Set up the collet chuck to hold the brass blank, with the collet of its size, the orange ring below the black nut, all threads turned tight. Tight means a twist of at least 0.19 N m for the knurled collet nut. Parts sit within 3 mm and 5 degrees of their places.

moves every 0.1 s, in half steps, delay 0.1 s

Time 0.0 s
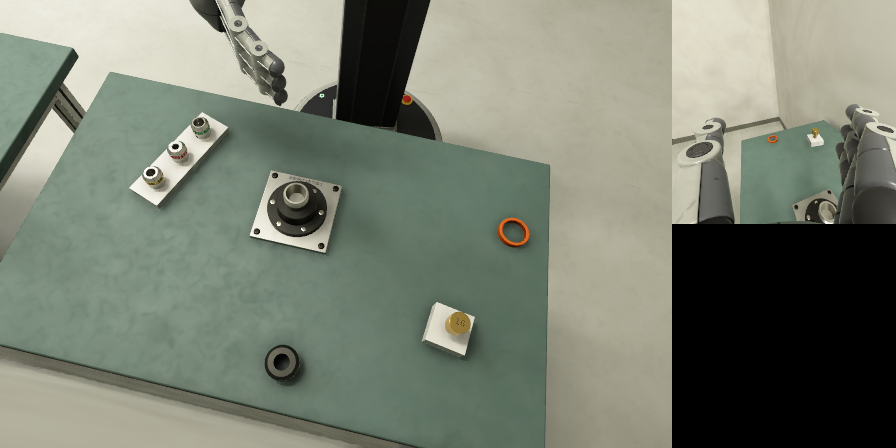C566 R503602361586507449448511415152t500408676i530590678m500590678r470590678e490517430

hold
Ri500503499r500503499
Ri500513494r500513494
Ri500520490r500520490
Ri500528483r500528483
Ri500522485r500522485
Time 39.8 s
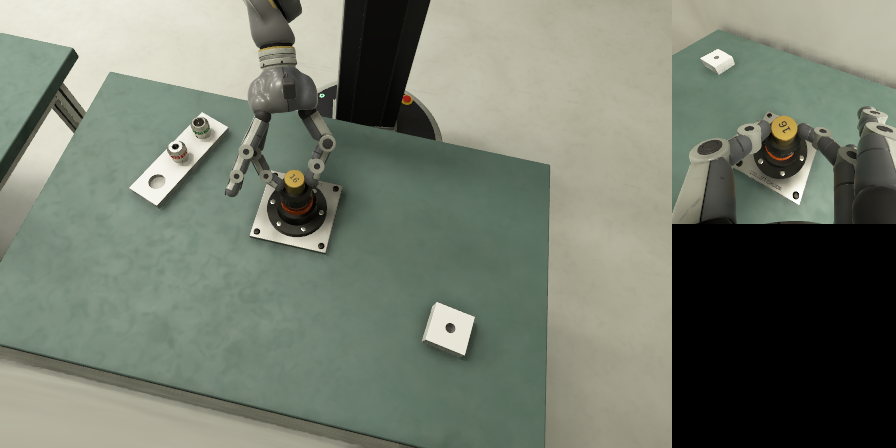C566 R496659338516561422402498478035t500469675i530604673m500528677r470601674e528528390

R495496495521444508500i500515489m500513501r500518488
R493496494522434510500r500518487e495514490
R494494492523428515500i500505496e504522480
R496496491524422519500i500505496m500502500e506524479
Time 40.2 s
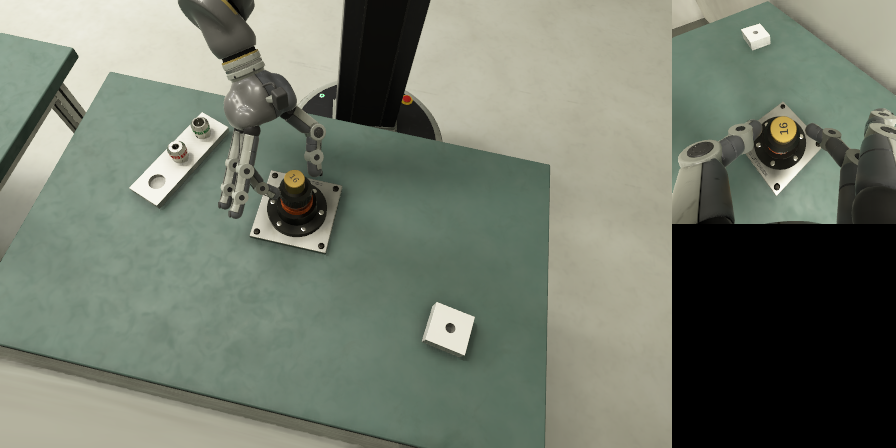C566 R495658337543575449426497433061t500457675i530615665m500541678r470618662e526530389

R498496491522416525500i500505496r500505496e512526479
R501496490516412530500i500505496e521524477
R505496491512410532500i500505496e529520479
R507498491508410531500i500505496r500505496e534514483
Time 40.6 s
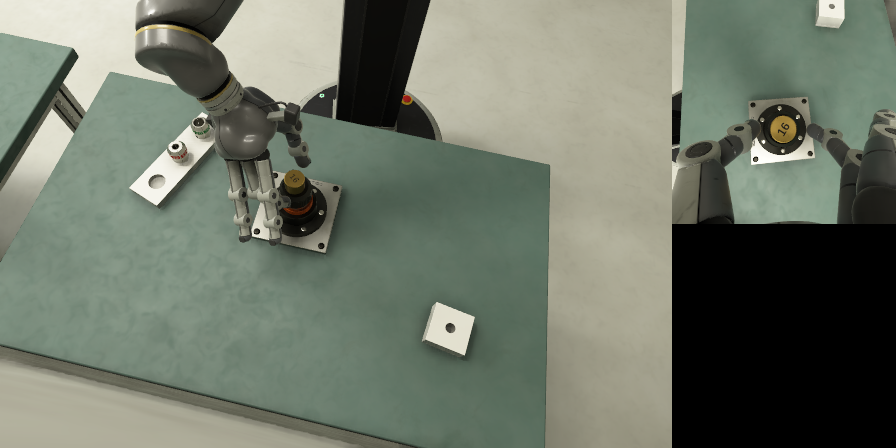C566 R495658337546588485474497404062t500456675i530618663m500542678r470621660e528534386

R508498494501408532500i500505495e541504489
R508500494496408530500i500504496e547494495
R509502496492408527500i500504496r500501499
R509502498487410525500i500503497
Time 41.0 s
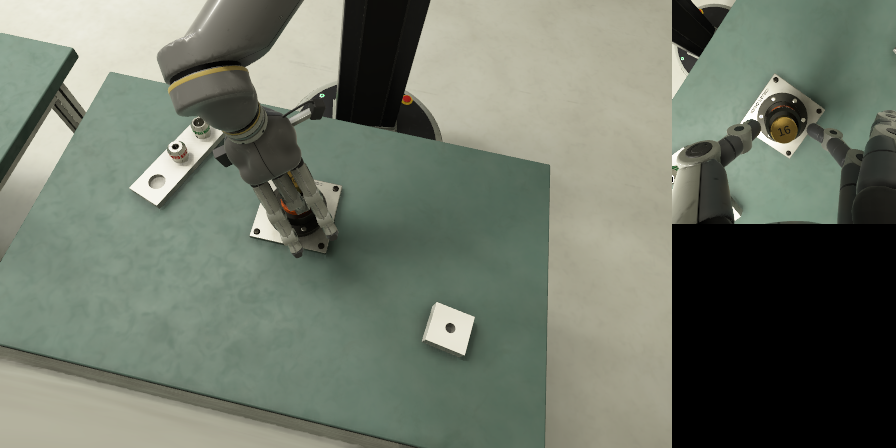C566 R496658336525596510542498409063t500456675i530620661m500542678r470625657e536534384

R508502502483408522500
R507506504482408518500
R505512504482408512500i500503497e505468524
R501520502484410506500i500503497
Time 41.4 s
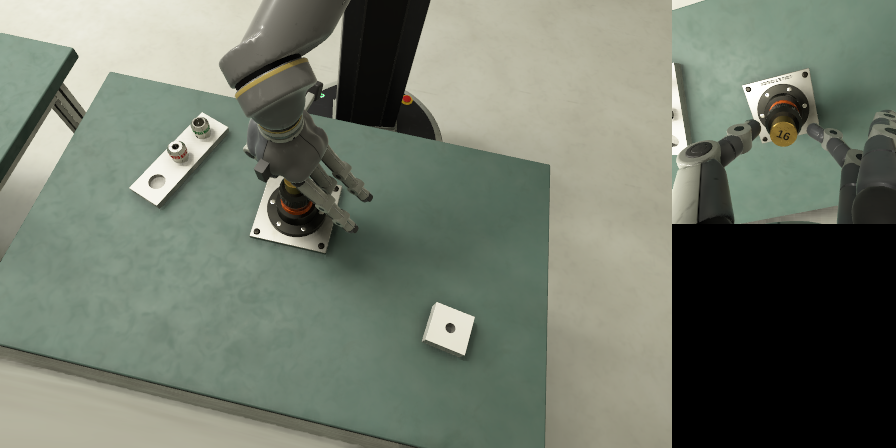C566 R497659336504600507591499459063t500456675i530619662m500542678r470625657e542527388

R501526502489414503500i500503497
R499526502491422502500i500503497
R500522500496444501500i500503497
R499516502498466499500i500504496
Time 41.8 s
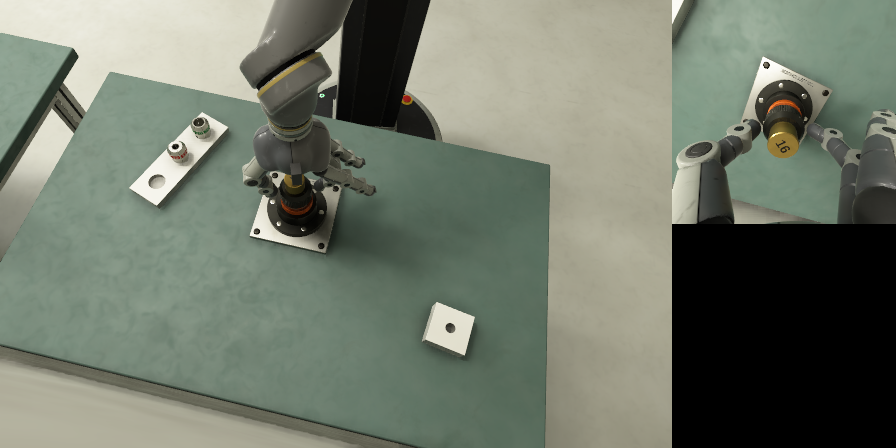C566 R496665337499600500597501524063t500456675i530616664m500542678r470625657e535524392

hold
R499502502500498500500i500506495
R502500501
hold
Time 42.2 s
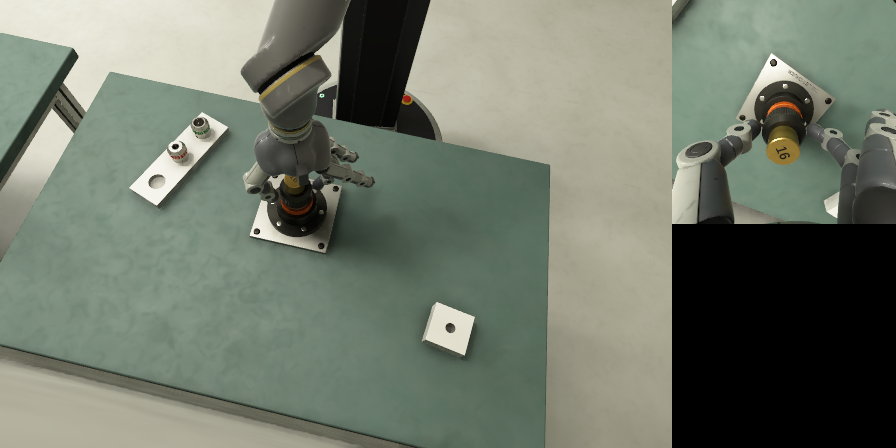C566 R496666337500600500595501530063t500456675i530616664m500542678r470625657e534524392

Ri500505496
Rt500501500i500507494m500499500
Rt500505500m500495500
hold
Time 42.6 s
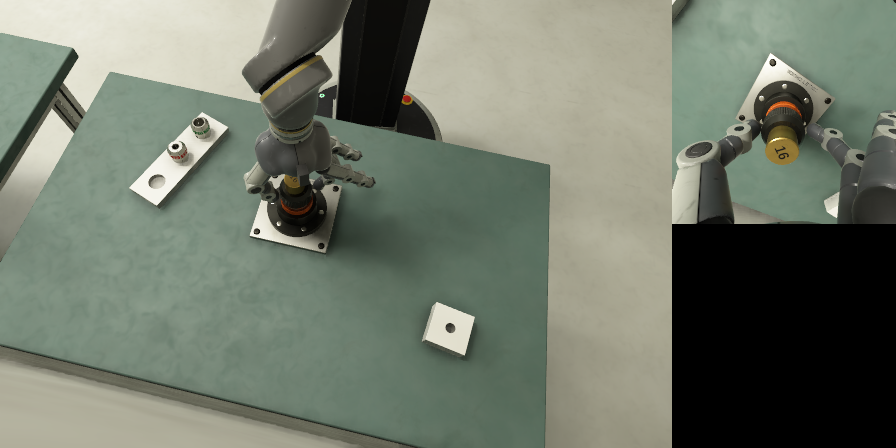C566 R497666337500600500595500530062t500456675i530622659m500542678r470625657e534524392

Rm500495500
Rt500499500m500495500
Rm500495500
Rt500504500i500499500m500495499r500499501
Rt500511498i500496503m500488497r500494505
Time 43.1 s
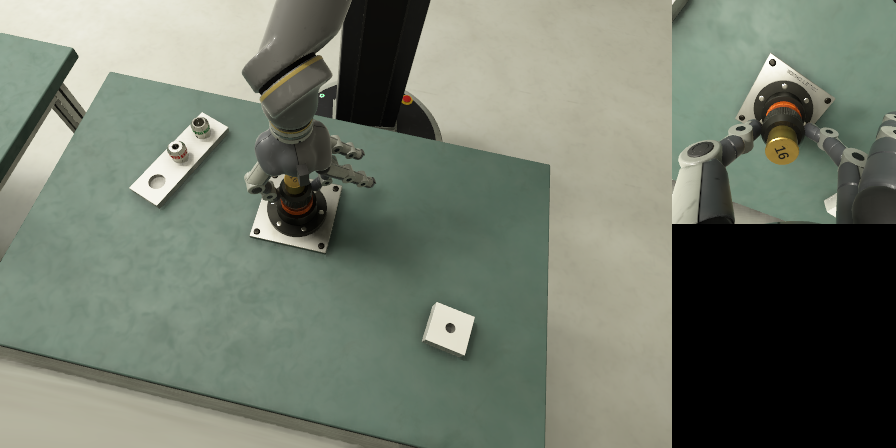C566 R497666337500600500595500530055t500458676i530625657m500536678r470625657e534524392

Rt500516497i500493506m500481495r500493506
R500500500500532500500i500492506m500481495r500493506e517504492
R500500500500574500500t500515497i500492506m500479495r500492506
R501500498500598500500i500492506r500492506
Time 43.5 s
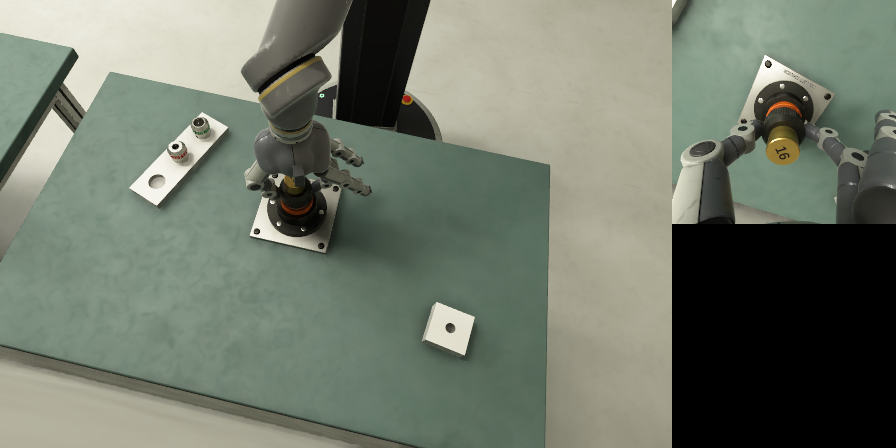C566 R497666337500600500600500503051t500461675i530615664m500536678r470617664e537525390

R501500498500604500500i500492505r500492506e547516482
R500500500500604500500i500492505r500492505
R501500498500604500500i500492505r500493505
R498500499500602500500i500492505m500479494e545524482
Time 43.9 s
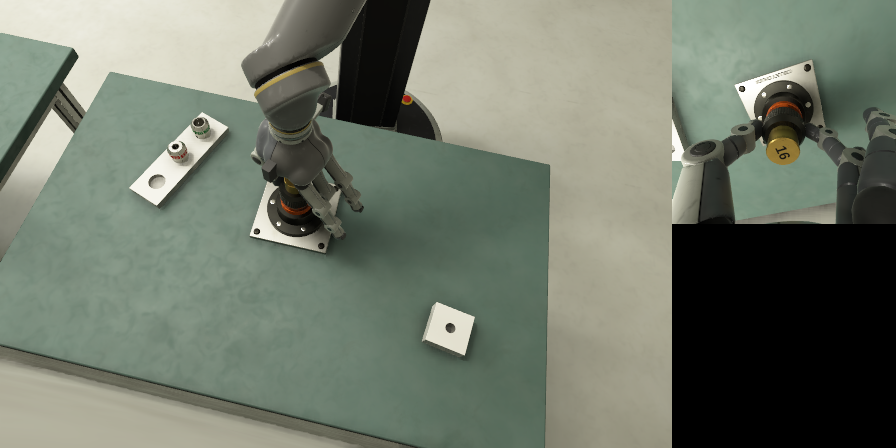C566 R497666336500600500572500430051t500461676i530606670m500536678r470607671e547528387

R498500499502602501500i500492505r500496502
R498500499502604501500i500493504r500501499
R498500499500604500500
R498500499500602500500r500498501e544532484
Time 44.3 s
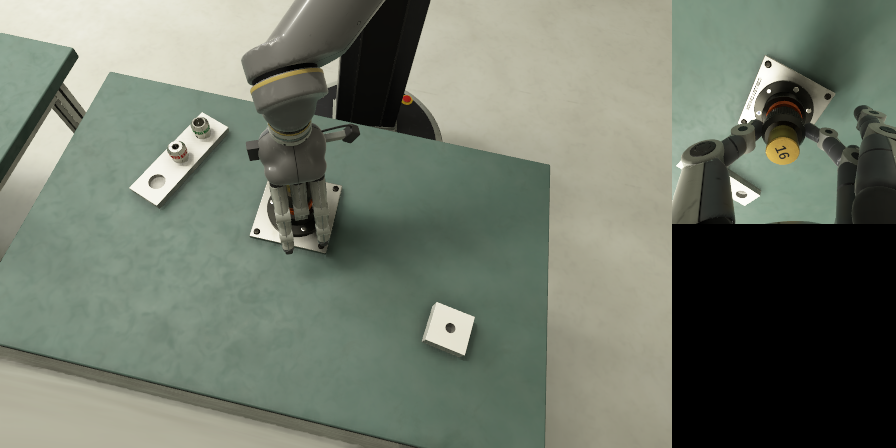C566 R497666336500600500510500401051t500461676i530599675m500536678r470605672e554533384

R498500501502602501500
R498500501501604502500
R498500501499604502500e541538487
R498500501500602500500
